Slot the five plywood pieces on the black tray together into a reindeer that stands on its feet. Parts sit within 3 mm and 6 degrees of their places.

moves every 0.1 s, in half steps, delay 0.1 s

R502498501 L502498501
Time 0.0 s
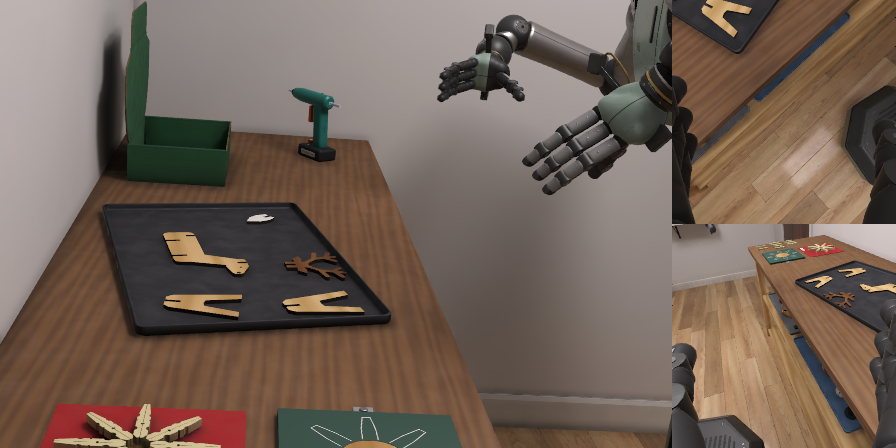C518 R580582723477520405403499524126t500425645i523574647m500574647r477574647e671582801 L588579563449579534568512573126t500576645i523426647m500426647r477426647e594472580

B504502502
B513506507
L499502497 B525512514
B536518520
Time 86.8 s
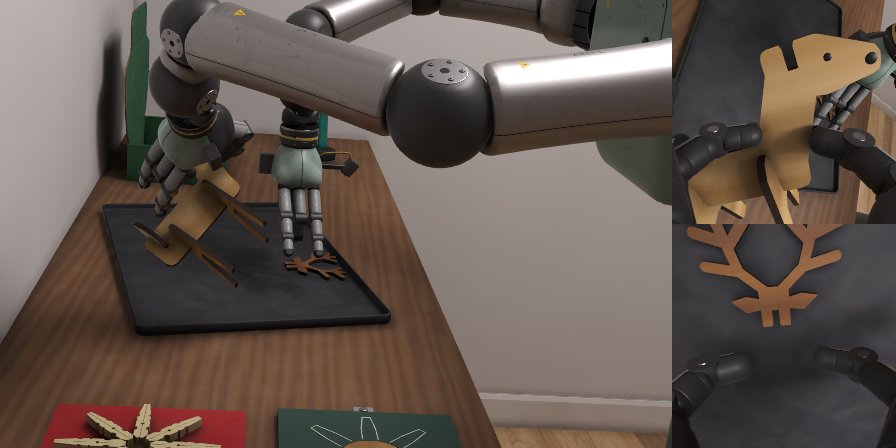C518 R496629615500600498522499402038t500471629i523600631m500527631r477603629e542530666 L466589561503562579583454533029t500525630i523421645m500478631r477421645e531546471

R501512503
hold
hold
hold
L501500507499500502500
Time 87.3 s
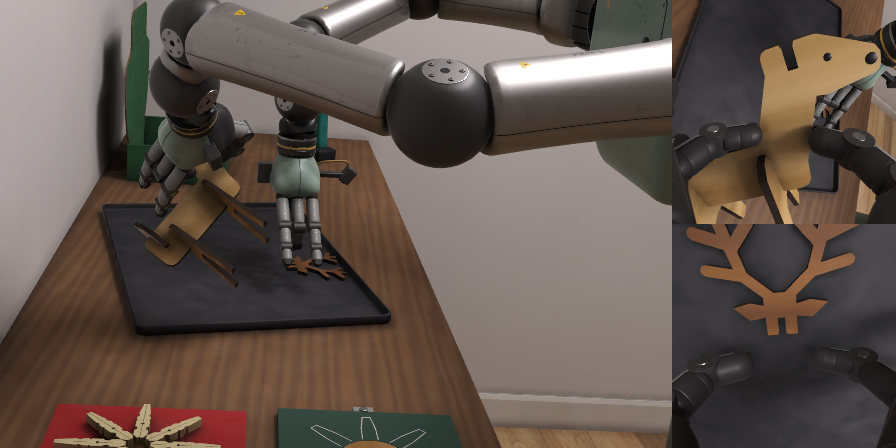C518 R495631615500600500522500402038t500471629i523600631m500527631r477603629e541532665 L466589561503562579583454533029t500525630i523421645m500478631r477421645e531546471

L496504519498500503500
L494510531496498507500
L492512544493498512500
L489516553488498518500
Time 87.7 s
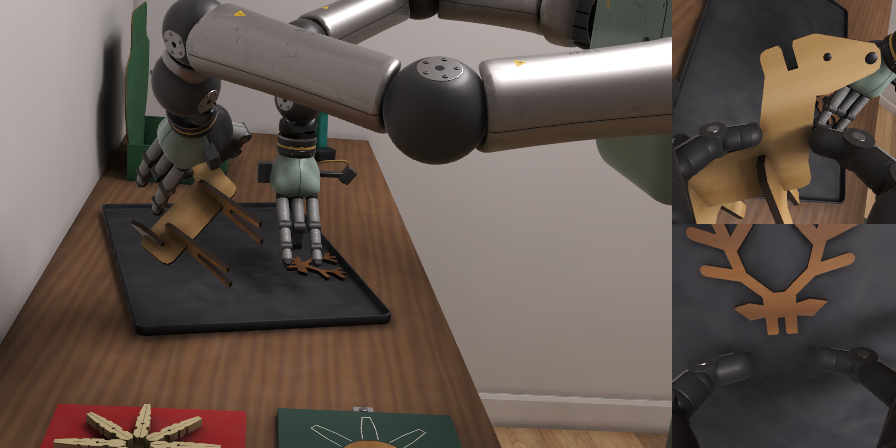C518 R495631615500600500522500402038t500471629i523600631m500527631r477603629e541532665 L465591566500564577584458535029t500525630i523421645m500478631r477421645e531546474

L486514563485496523500
L485516565481494526500
L485516565480494528500e493486553
L484516562480496528500e496486560
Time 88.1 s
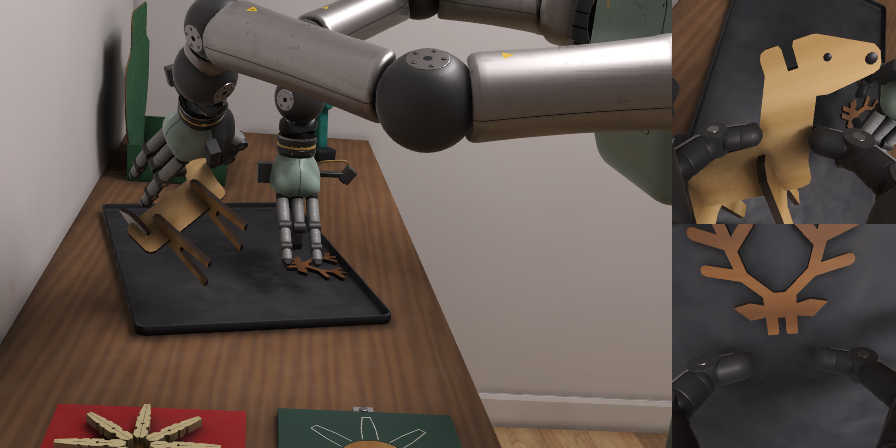C518 R495631616500600500522500402038t500471629i523600631m500527631r477603629e541532665 L460595579486572568589478541029t500525630i523421645m500478631r477421645e529545483

L486516558478496527500e500496571
L487520557475496528500e505506578
L488524555476496526500e507504582
L489532553477496524500
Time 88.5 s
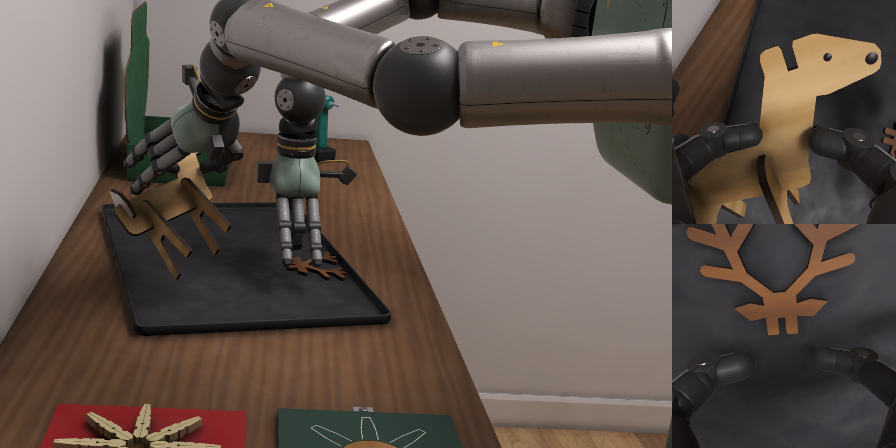C518 R495631615500600500522500402038t500471629i523600631m500527631r477603629e541532665 L456600592470578555590503544029t500525630i523421645m500478631r477421645e529544497

L491538545478496522500
L502536526489496524500
L510530506502498524500
L517516482515498522500e504574422
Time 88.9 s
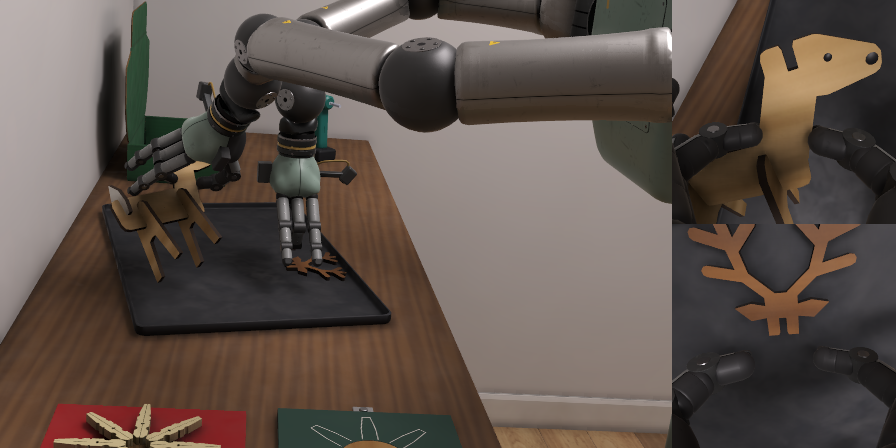C518 R495631616500600499522499402038t500471629i523600631m500527631r477603629e541532665 L454608601455577545586524545029t500525630i523421645m500478631r477421645e531546509

L523502471523500524500e510578400
L526498469527500526500e515566399
L532496472527500526500
L531496474526500524500
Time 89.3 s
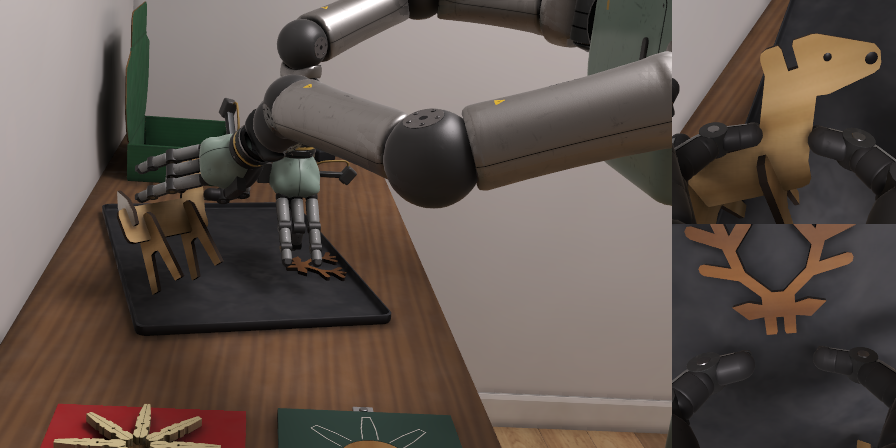C518 R495631615500600500522500402038t500471629i523600631m500527631r477603629e541532665 L459609596443560556581531549029t500525630i523421645m500478631r477421645e533561489

R503498499 L529498473526500524500
L528498470527500526500
L529500468527500526500
L528504470527500526500e535542462
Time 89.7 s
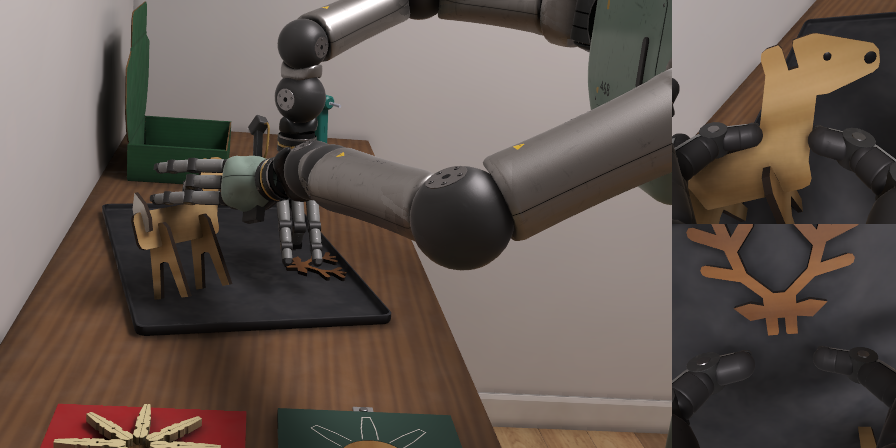C518 R495631615500600500522500402038t500471629i523600631m500527631r477603629e541532665 L465608590434537565575536556029t500525630i523421645m500478631r477421645e539571473

L526506473525500525500
L524506474522500522500
L520508477522500519500
L517508482518500517500
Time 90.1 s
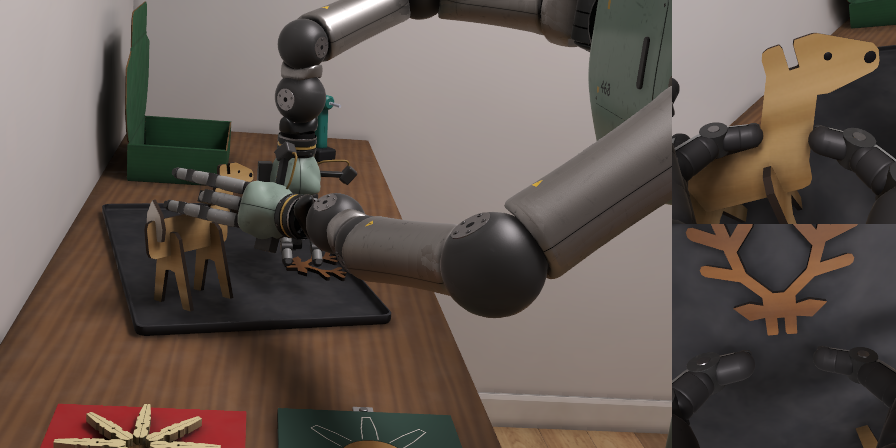C518 R496631615500600500522500402038t500471629i523600631m500527631r477603629e541532665 L470609585430514570569538562029t500526630i523421645m500479630r477421645e547580466

L513506484515500515500
L510504490510500510500
L509502491508500507500
hold
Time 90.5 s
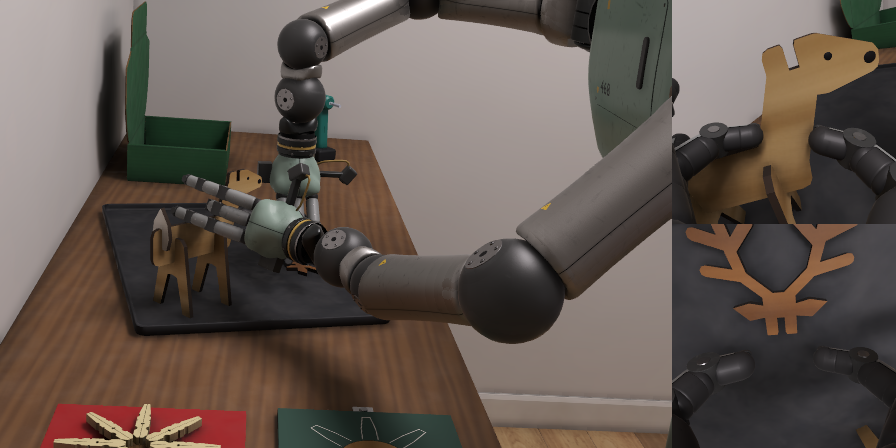C518 R495631615500600500522500402038t500471629i523600631m500527631r477603629e541532665 L473610582429500570565538566029t500526630i523421645m500479630r477421645e552586465

hold
hold
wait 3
L500498500
hold
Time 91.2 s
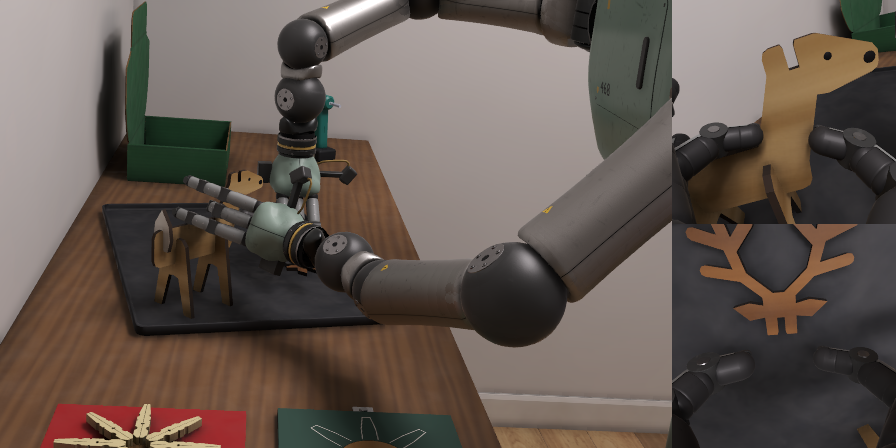C518 R495631615500600500522500402038t500471629i523600631m500527631r477603629e541532665 L473610582429499570565538566029t500526630i523421645m500479630r477421645e552587465

hold
hold
R503510499 L504502497502500501500
R503522499 L505508496503500504500
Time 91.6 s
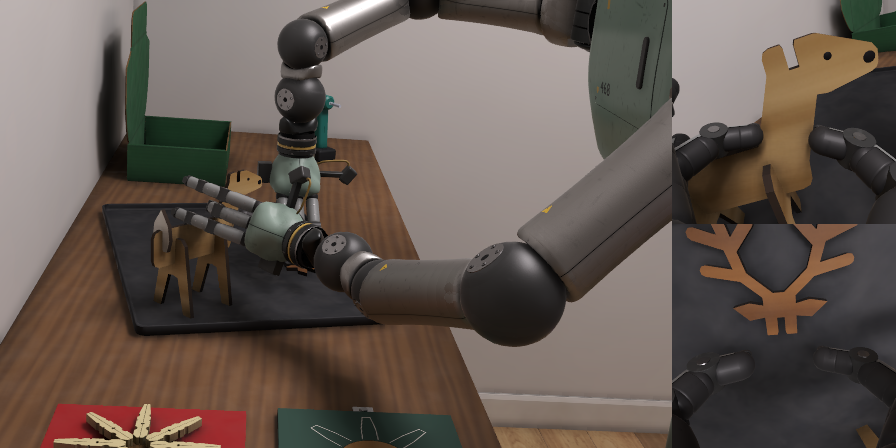C518 R495631615500600500522500402038t500471629i523600631m500527631r477603629e541532665 L473610582429499570565538566029t500526630i523421645m500479630r477421645e552587466

R504526500 L505512496
R503524499 L505512496502500501500
R504522497 L504508497502500501500
R504518497 L504506497501500503500e498500508
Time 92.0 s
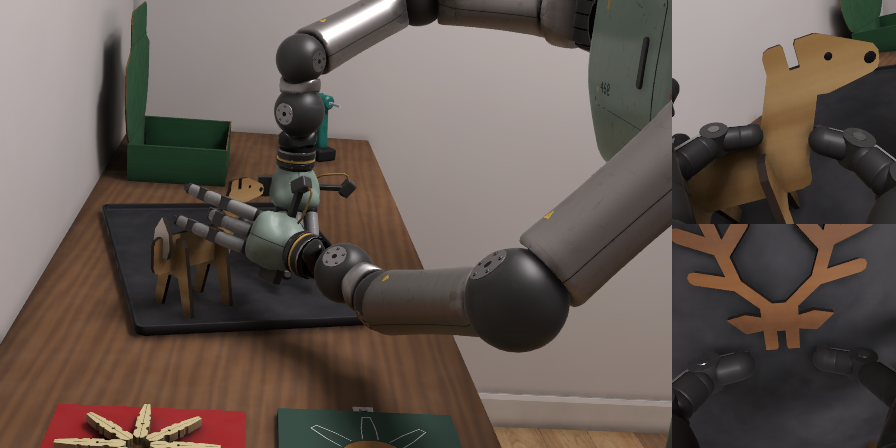C518 R496637616500600500522500402038t500471629i523600631m500527631r477603629e541534664 L473613582429497570564538567029t500526630i523421645m500479630r477421645e554589467

R501514498
R501514498 L502504497500500500500
R501510498 Lt500488493m500517492
R501506498
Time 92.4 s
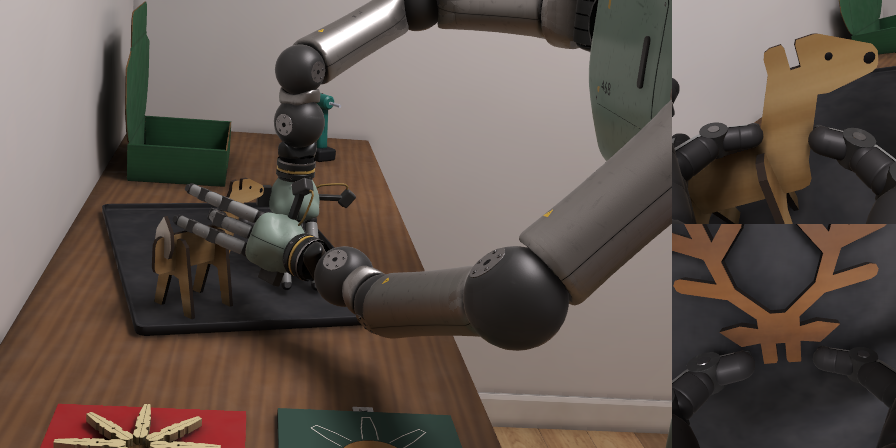C518 R496641616500600500522500402038t500471629i523600631m500527631r477603629e540536663 L473613582429496570564539567029t500526630i523421645m500479630r477421645e553589467

hold
Ri500502498
hold
hold
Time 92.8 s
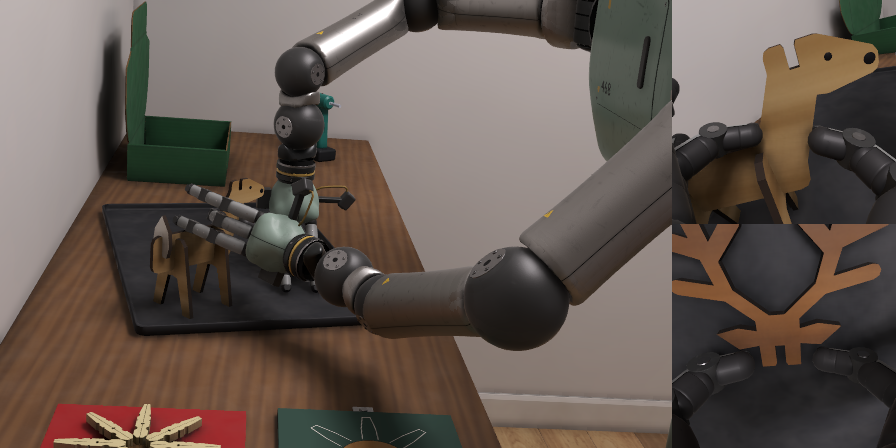C518 R496642615500600500522500402038t500471629i523600632m500527631r477603629e540537663 L473613582429496570564539567029t500525630i523421645m500478631r477421645e554589467

Ri500503497m500501500 L500504496501500498500
L500502496504500497500
Ri500504496 L501502494
L501502494503500499500
hold
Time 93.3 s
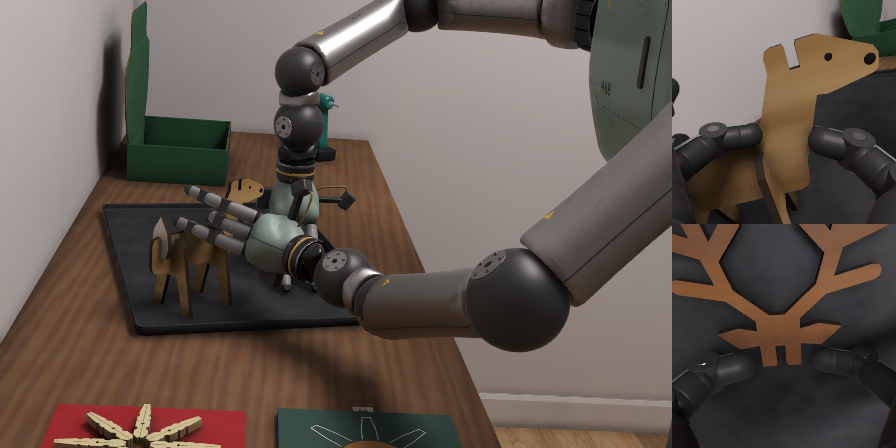C518 R496642616500600500522500402038t500472629i523600632m500527631r477603629e540537663 L473613581429495570564537567029t500525630i523421645m500478631r477421645e554589467

Ri500505495
Rt500500499
Ri500507493
Rt500502500i500503497m500499500
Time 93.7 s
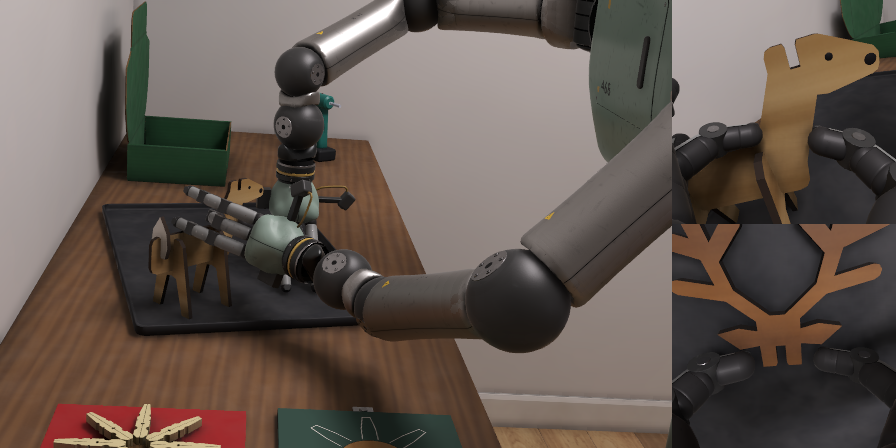C518 R496642616500600500522500402038t500472629i523601631m500527630r477603629e540537663 L473613581429494570564536568029t500525630i523421645m500478631r477421645e554589467

R501500498t500505500i500502499m500495500
R501502498
Ri500501499m500495500
R503500499m500495500
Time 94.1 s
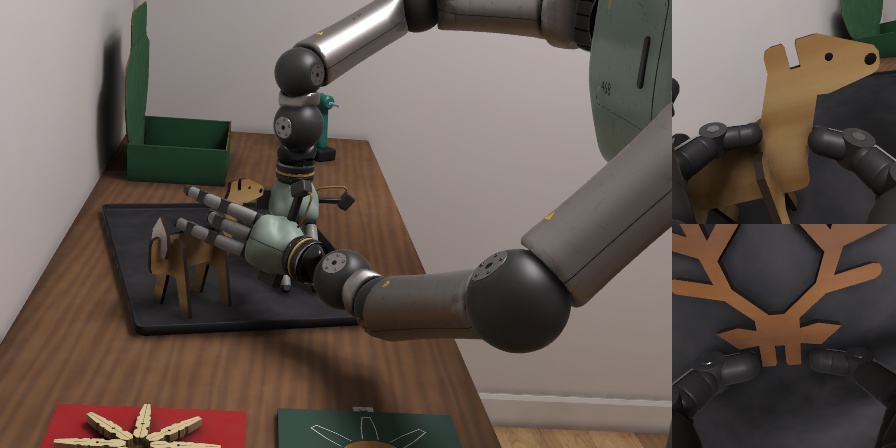C518 R496642615500600500522500402031t500475629i523602630m500523630r477603629e540537663 L473613581429494570564536568029t500525630i523421645m500478631r477421645e554589467

Rt500502500
Rt500502500m500496500
Rt500503500m500496500
Rt500503501m500496501
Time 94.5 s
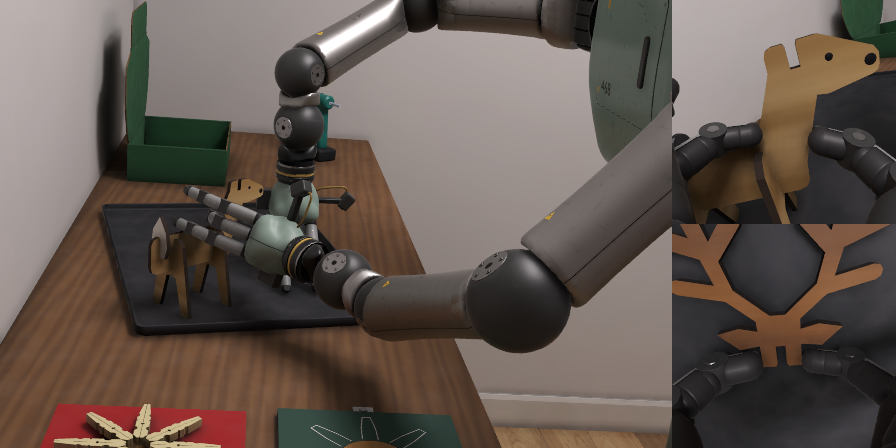C518 R496642616500600500522500402024t500477629i523603629m500519630r477603629e540537663 L473613581429494570564536568029t500525630i523421645m500478631r477421645e554589467

Rt500499500m500500501
Rt500500499i500497503m500498499r500498502
Ri500495504r500496503
Rt500503499i500495504m500497499r500495504
Ri500496504
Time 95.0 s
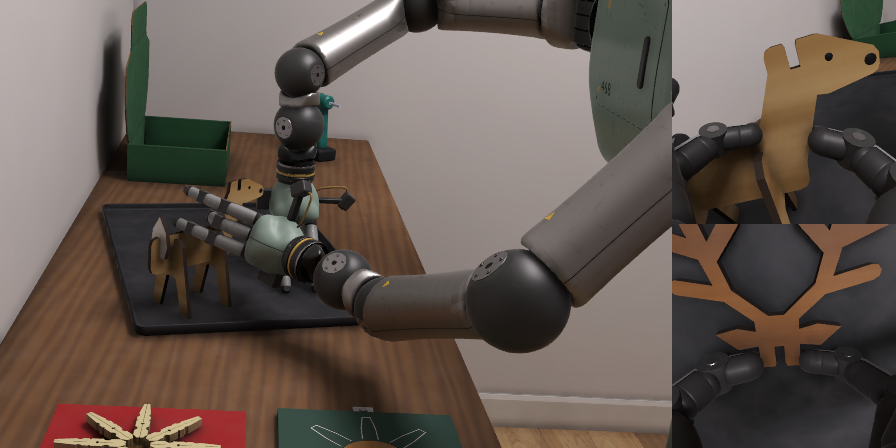C518 R496642615500600500522500402023t500477628i523600631m500517630r477601631e540537663 L473613581429494570564536568029t500525630i523421645m500478631r477421645e554589467

Ri500494505m500496499r500494505
R503496499t500507498i500494505m500490496r500494505
R502490501t500506498i500494505r500494505
R502488501t500503499m500495498r500494504
R501484498i500498501r500497502
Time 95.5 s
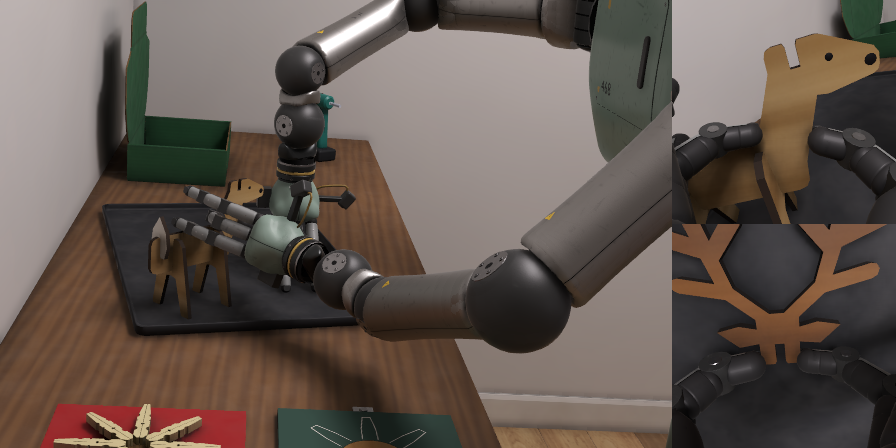C518 R496641615500600499522499402020t500479629i523596635m500516630r477596635e540537664 L473613581429494570564536568029t500525630i523421645m500478631r477421645e554589467

R504476497t500504498m500494497r500498501
R506466497499504502500t500506497i500501499m500492496r500497502
R512450495495510504500t500507497m500491496r500496503e514476519
R520436493492516507500i500503498m500490495r500495503e525474532
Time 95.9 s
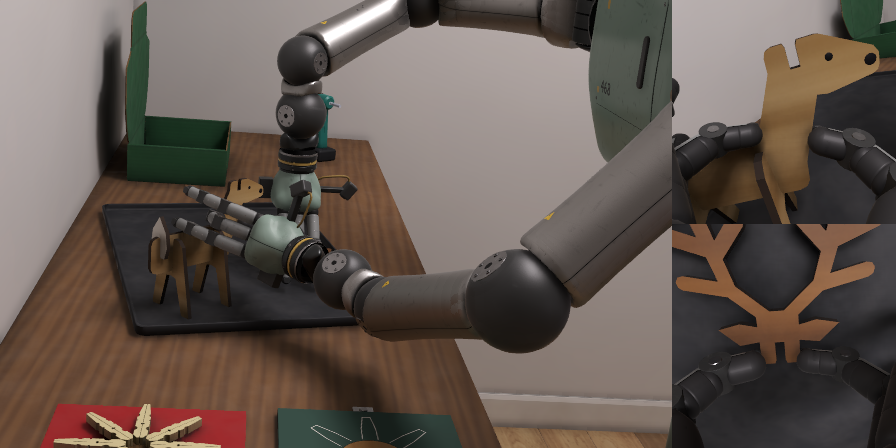C518 R496636615500600499521499402020t500479629i523591639m500516630r477592637e541535665 L473613581429494570564536568029t500525630i523421645m500478631r477421645e554589467

R533424486485530510500t500508497m500489495e547478547
R540418481478542515500t500508496i500502499m500488494e564480558 Le501500503
R541420479471550516500t500509496m500487494r500497502
R539422476465556513500i500499501m500486493r500497502
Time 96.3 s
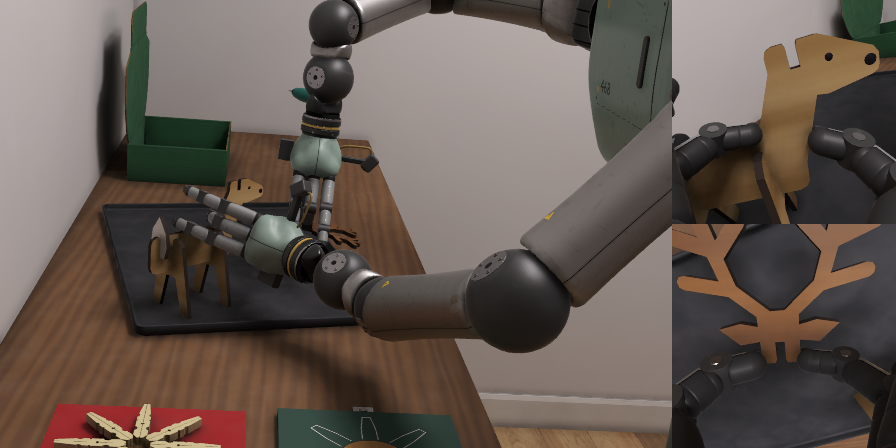C518 R502621613490599489500489401019t500479629i523593637m500516630r477587640e552529675 L473613581429494570564536568029t500525630i523421645m500478631r477421645e554589467

R530432475462556511500t500510495m500485492r500496502
R524438474460556510500
R518446476458554506500t500511494i500498502m500484491r500497502
R514450476454550504500i500498501m500483491r500496502
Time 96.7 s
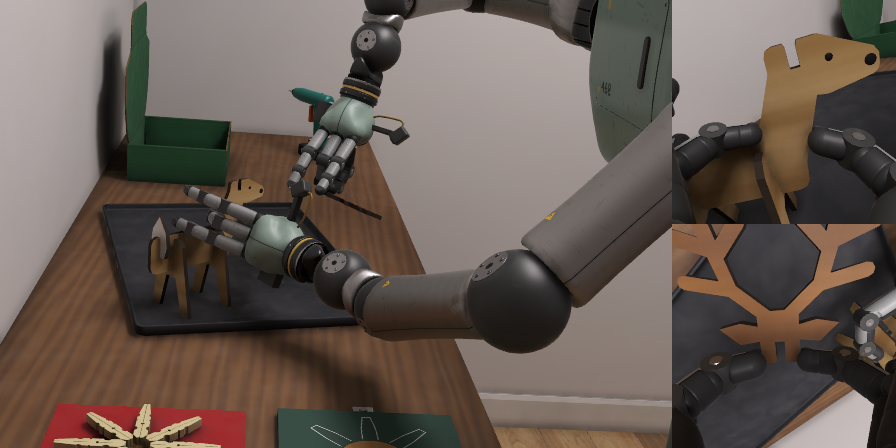C518 R508605607472592471462462416019t500479629i523592638m500516631r477583643e570529687 L473613581429494570564536568029t500525630i523421645m500478631r477421645e554589467

R505456478452548501500
R499460477448546499500i500497502
R493464476447544496500i500495503r500498501
R489468475446542495500
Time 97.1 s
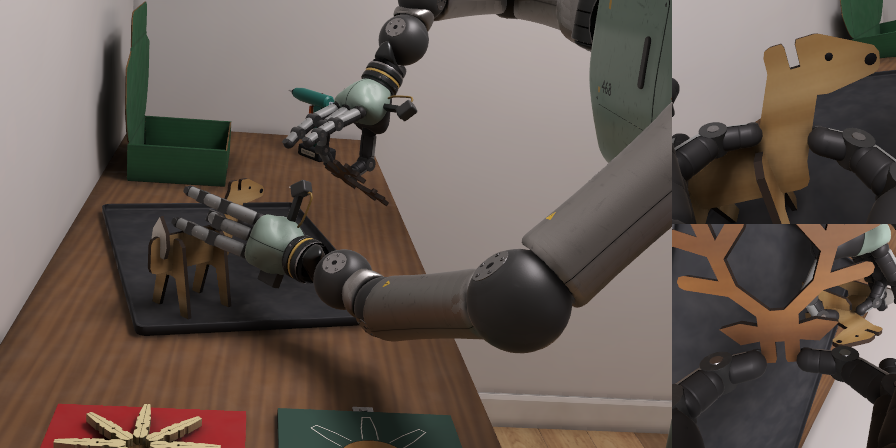C518 R509595602457578454438437453019t500479629i523589640m500516631r477580644e586531692 L473613581429494570564536568029t500525630i523421645m500478631r477421645e554589467

R483472477444540494500
R479476477442536493500
R473482478440532489500i500498501m500483490r500499500
R466486479438528488500
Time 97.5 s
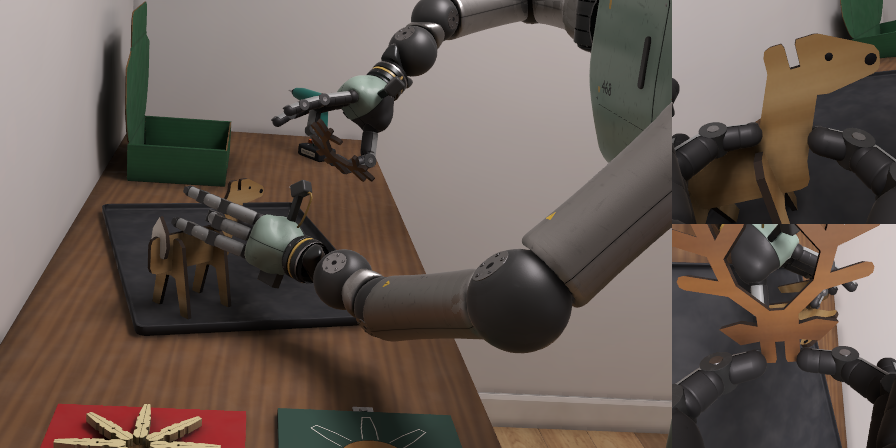C518 R505589597444558440427432502019t500479630i523585642m500516631r477578645e595533694 L473613581429494570564536568029t500525630i523421645m500478631r477421645e554589467

R458488477439524487500
R454492476437522486500i500498501
R446500477437518486500
R442506477435516485500e426526481
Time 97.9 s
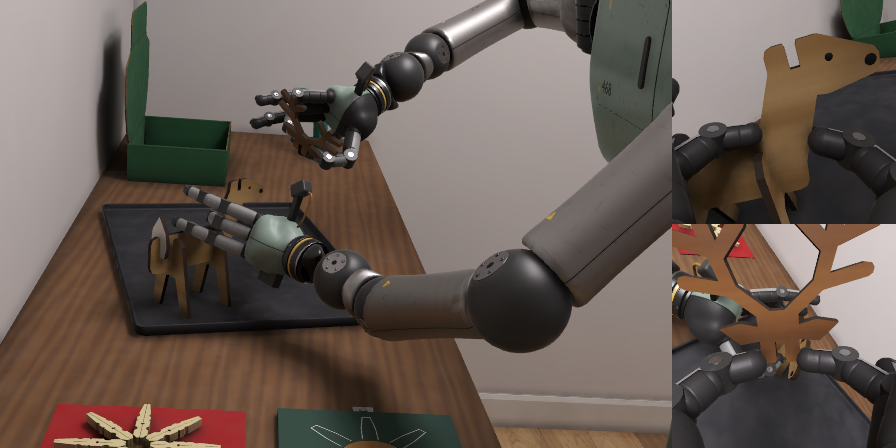C518 R495586593436534431425451545019t500479630i523583643m500516631r477577645e591535693 L473613581429494570564536568029t500525629i523421645m500478631r477421645e554589467

R443510480442510486500e422530475
R443514482450508488500i500498501e423532471
R453522485460506489500
R461524488468502491500
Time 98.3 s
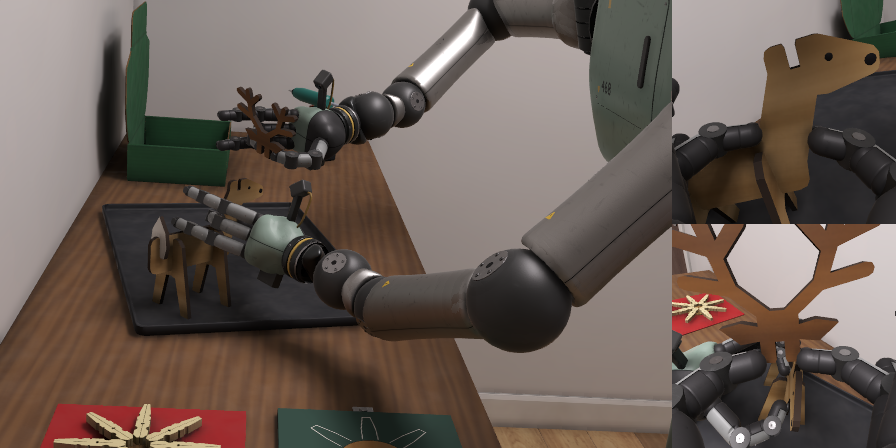C518 R483589589433510427426485566019t500479630i523582644m500516631r477577645e576542688 L473613581429494570564536568029t500525629i523421645m500478631r477421645e554589467

R472524493478502495500
R481518494486502497500
R491508495
R499500497497500501500
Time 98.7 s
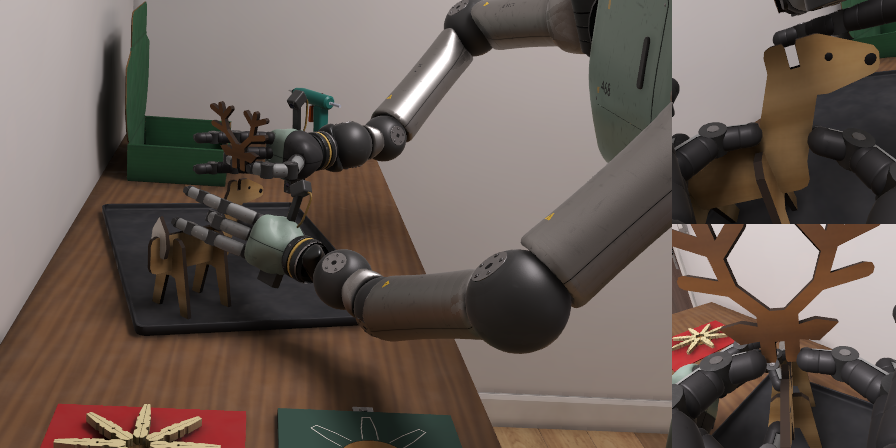C518 R476594587432500427427501568019t500479630i523581644m500516631r477577645e567548683 L473613581429494570564536568029t500525629i523421645m500478631r477421645e554589467

hold
hold
R503502499499502502500
R503506499497502505500
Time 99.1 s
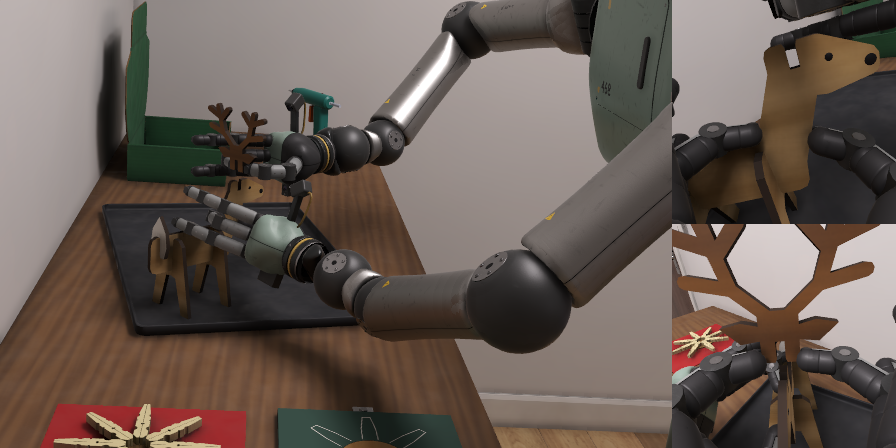C518 R475594587432499427427502568019t500479630i523581644m500516631r477577645e566549683 L473613581429494570564536568029t500525629i523421645m500478631r477421645e554589467

R503508499496502507500
R504508497496502507500
R504506497496502507500
R501504498497502505500
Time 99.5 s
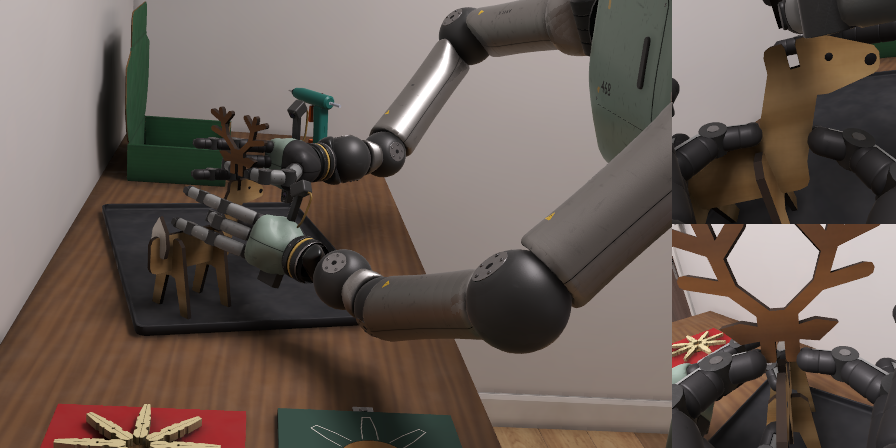C518 R476596588431494428428500569019t500479630i523581644m500516631r477577645e565552681 L473613581429494570564536568029t500525629i523421645m500478631r477421645e554589467

R501502498
hold
hold
hold
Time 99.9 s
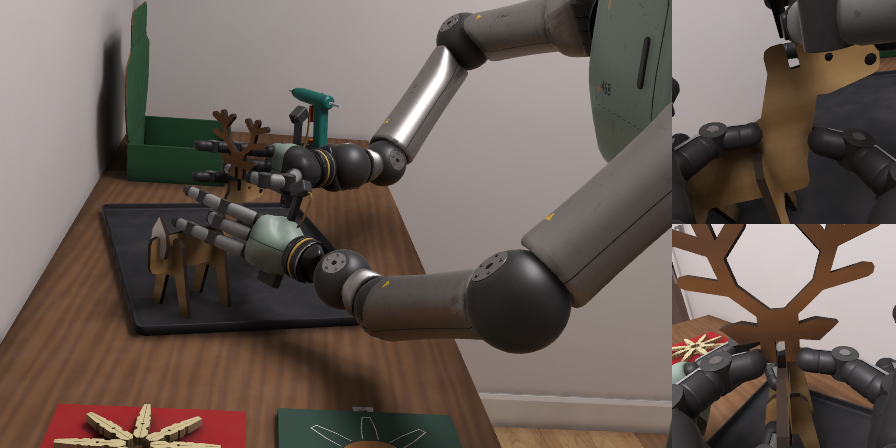C518 R476596588430492429428500570019t500479630i523581644m500516631r477577645e565554681 L473613581429494570564536568029t500525629i523421645m500478631r477421645e554589467

R503498499498500499500
R503500499498498499500
R501504498
R502508497
R502512497
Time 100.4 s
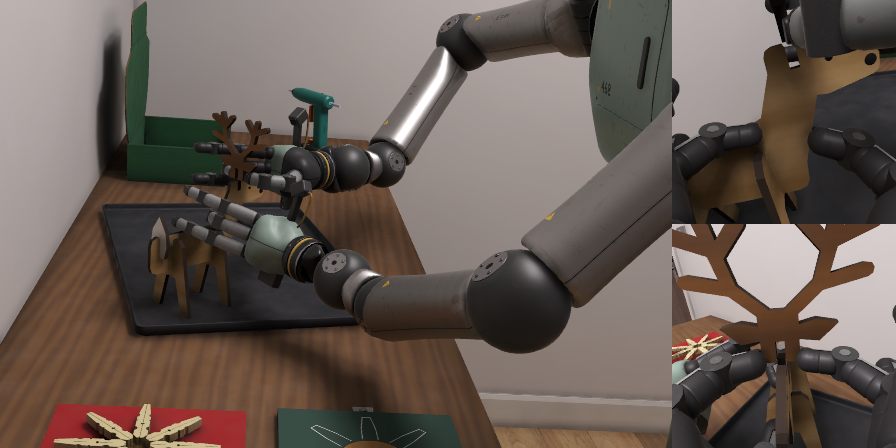C518 R476597588431491428428501569019t500479630i523581644m500516631r477577645e564554680 L473613581429494570564536568029t500525629i523421645m500478631r477421645e554589467

R503514499
R503514499
R501514498
R501512498
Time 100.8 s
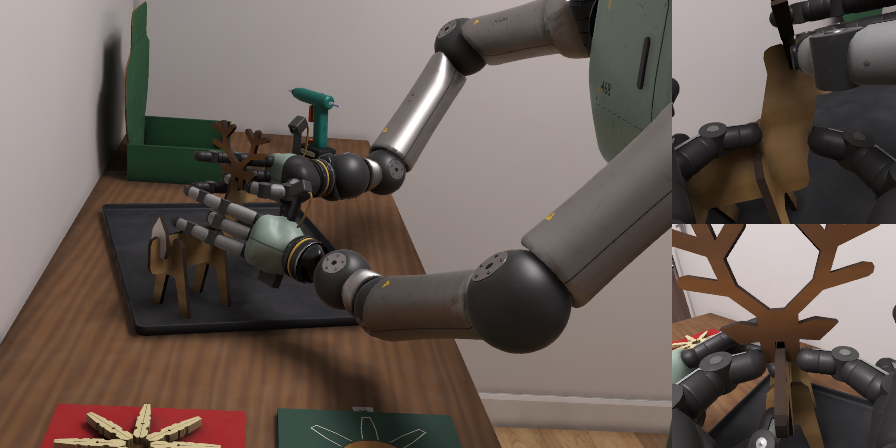C518 R476601588431491428428500569019t500479630i523581644m500516631r477577645e564556679 L473613581429494570564536568029t500525629i523421645m500478631r477421645e554589467

R501510498
R501510498
R501510498
R501508498 Lt500489495m500518490
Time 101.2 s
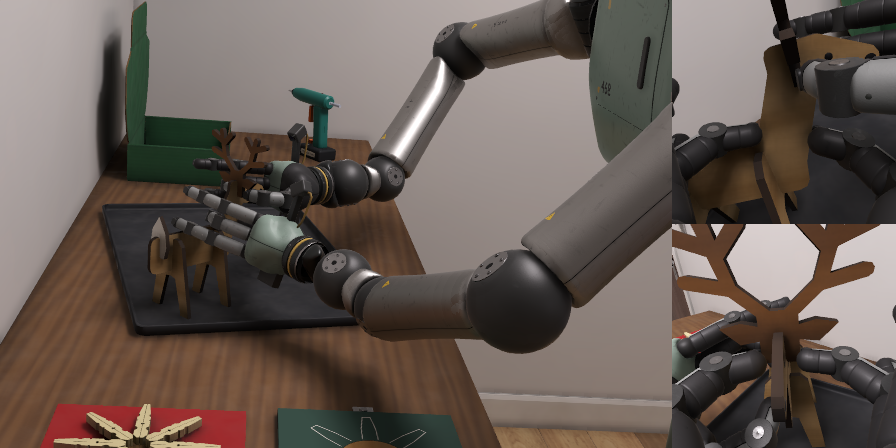C518 R476603588431491428428500569019t500479630i523581644m500516631r477577645e563558678 L473613581429494570564536568029t500525629i523421645m500478631r477421645e554589467

R502504497
R502502497
hold
hold
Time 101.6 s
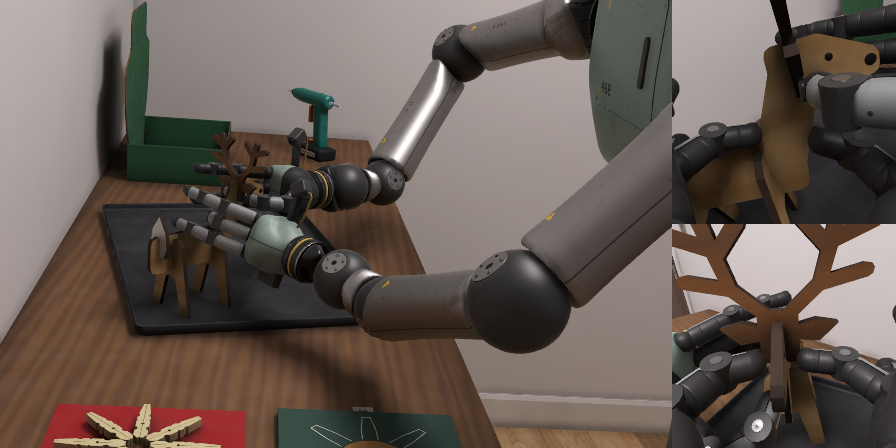C518 R476605588431491428428500569019t500479630i523581644m500516631r477577645e563559678 L473613581429494570564536568029t500525630i523421645m500478631r477421645e554589467

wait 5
R501496498499500502500t500506497m500491496 L501502498499500497500t500494498m500510496
Rt500499500m500499500 Lt500499500m500501500
Rm500501500 Lt500501500m500499500
hold
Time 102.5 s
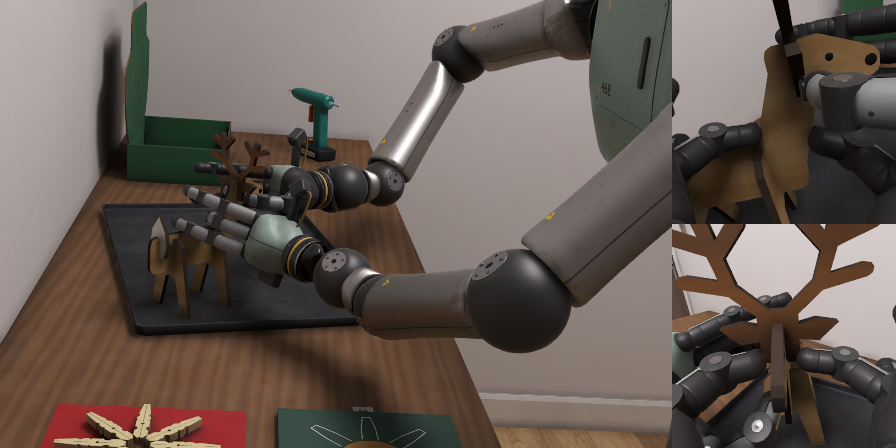C518 R476605588431491428428500569020t500479629i523581644m500516631r477577645e563559678 L473613581429495570564536567030t500525630i523421645m500478632r477421645e554589467

Rt500498500m500502500 Lt500502500m500499500
Rm500502500 Lt500502500m500498500
Rt500495500i500501499m500506500r500502499 Lt500506500i500498499m500495500r500499499
R503498499t500492500i500511493m500509500r500512494 L504498497t500508500i500488493m500492499r500488494
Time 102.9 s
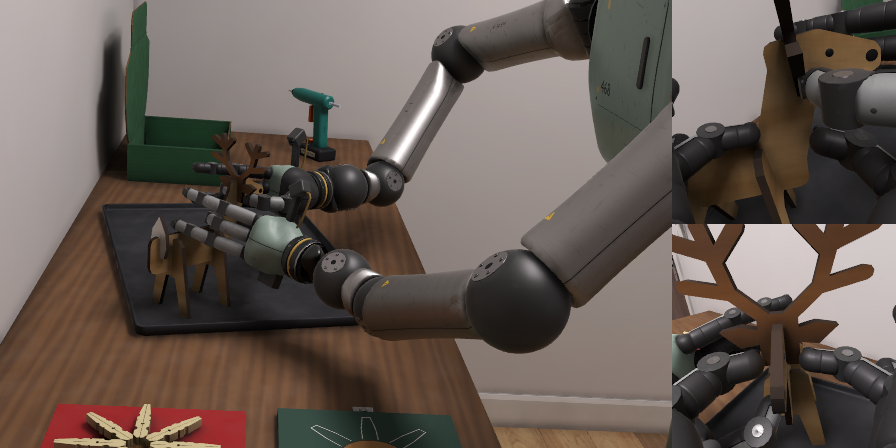C518 R476605587431491428428500569023t500477629i523581644m500518631r477577645e563559678 L473614581429496570565536567033t500527630i523421645m500476632r477421645e554589467

R509500505t500490500i500514492m500511500r500517491 L510498490t500510504i500483490m500490503r500485491
R516500513503500499500t500489502i500515490m500512501r500516490 L517498482t500510507i500482488m500489507r500486491
R526498524t500489508i500512491m500512506r500513491 L525498472499500502500i500487491m500492507r500493495
R532496529506500501500t500491508i500505496m500510508r500509493e521476521 L531496465496500503500i500492493r500494495
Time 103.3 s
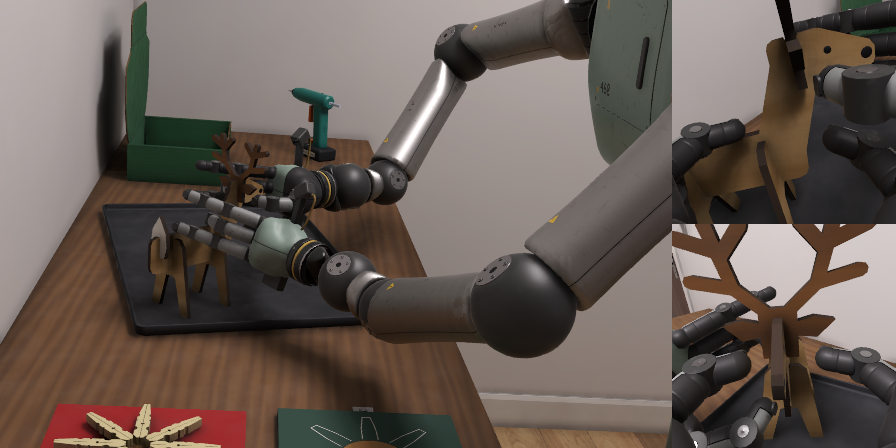C518 R477605590431492428428500569045t500467630i523595635m500530632r477594636e564558679 L475614579429496570565536567055t500537634i523404635m500464636r477409639e555589465

R530490533517496503500t500496505m500506506r500507495 L532490454486502504500i500495496r500493495e503472445
R522476531529492505500t500499501i500504497 L526480446475504504500r500496497
R514464524540490506500i500504496 L512468442462506506500r500490491
R506456517546486507500i500504496r500502498 L501460445452510508500r500492493
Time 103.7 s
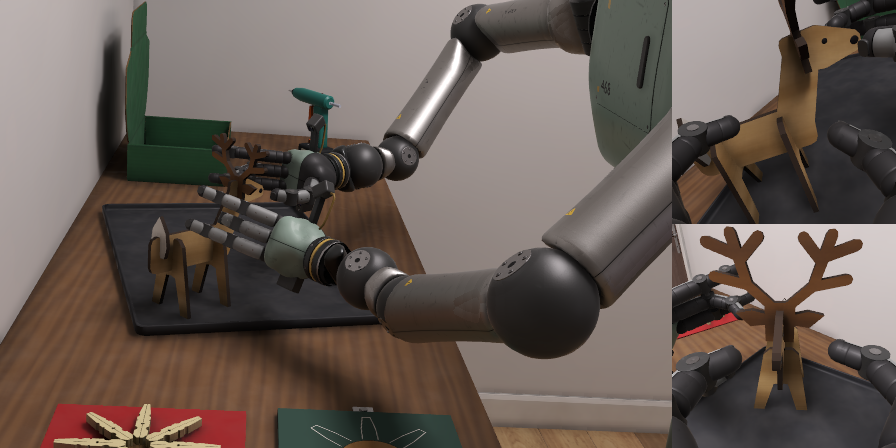C518 R483602597434502425426487566059t500461637i523599632m500538639r477601631e571550685 L481611568430504572565547560061t500540637i523398629m500462639r477404635e556584453

R500450512548482508500 L490454449449514510500e474394435
R495448509550480509500t500499500i500502498 L482452451447516509500
R492446510550478509500 L475450454447520509500r500496496
R492446507548476508500 L474448456449522508500
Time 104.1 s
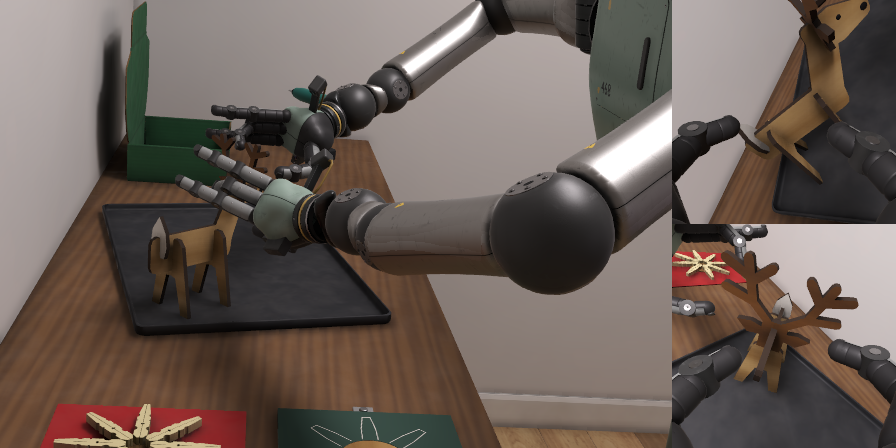C518 R482592599443525422420461546060t500461637i523598633m500538639r477601631e581538691 L478602557436527572565569531060t500540637i523398629m500462639r477400631e552563439

R491446504544476508500 L474448456452522508500
R491450504540476506500i500503498 L475454459458520506500r500498498e484408496
R491452504534478505500 L474458460465518506500e488420500
R494456503528480504500i500504496 L481462464473516503500e491434504
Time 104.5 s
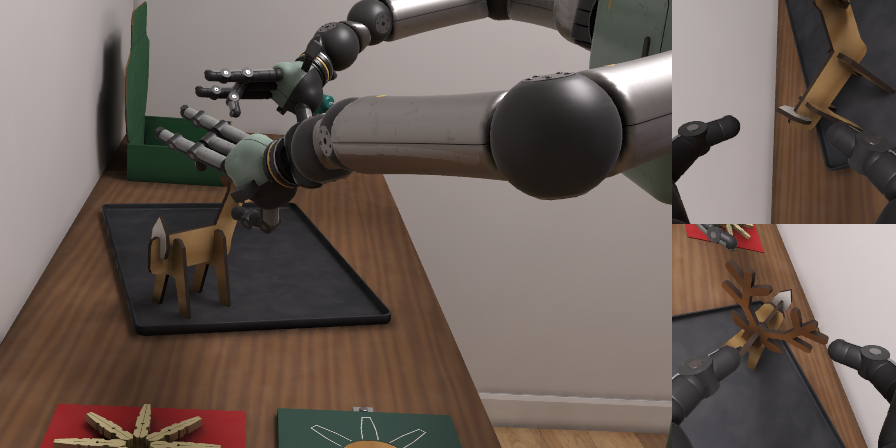C518 R480581600455546424417446517060t500460637i523598633m500538639r477601631e580532691 L472592548445547569563578496060t500539636i523398630m500462639r477400632e549542434

R496462503521484503500i500504496 L484466468478512502500e495452502
R496464503517488503500i500503497 L488472473484510500500
R497468501511492501500 L491474479490506501500
R500478500506494501500 L495484484495504502500
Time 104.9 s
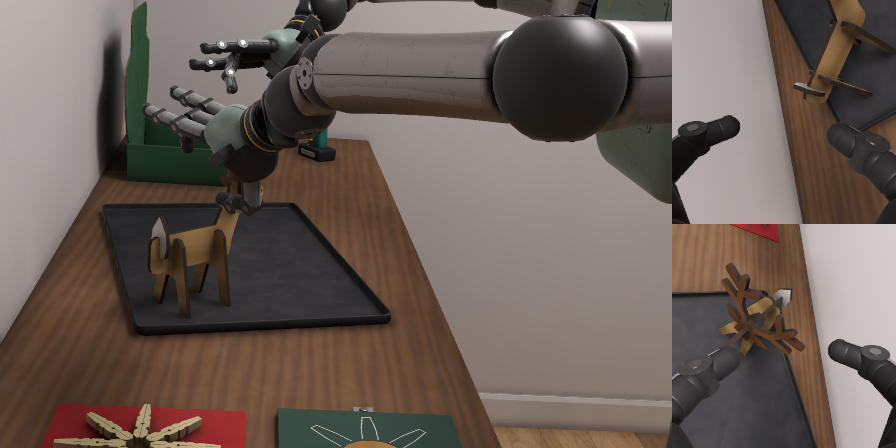C518 R478573601462556427418443500060t500460637i523602629m500538639r477601631e575527689 L468586542451556566561577479060t500539636i523398630m500462639r477401632e548530434

R502488501 L497490489
R503496499
hold
hold
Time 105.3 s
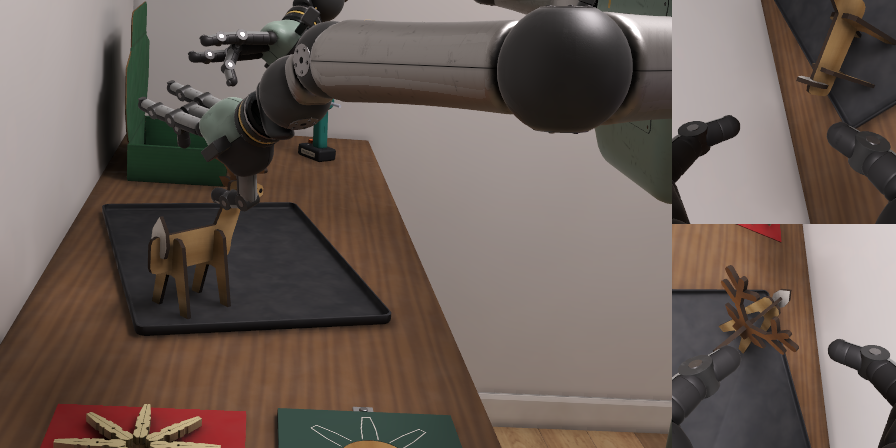C518 R478572602463557427418443497060t500460637i523602629m500538639r477601631e574526688 L467584540451557566560577477060t500539636i523398630m500462639r477401632e549529434

hold
hold
hold
hold
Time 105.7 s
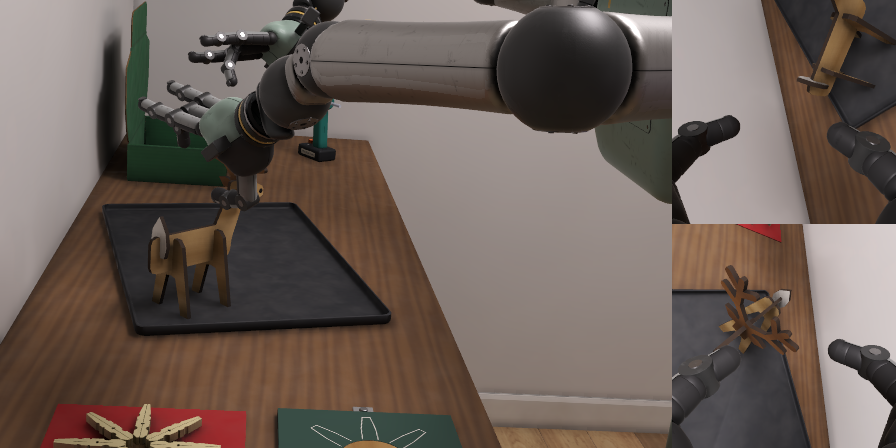C518 R478572601463557427418443497060t500460637i523602629m500538639r477601631e574526688 L467584540451557566560577478060t500539636i523398630m500462639r477401632e549529434

hold
hold
hold
hold
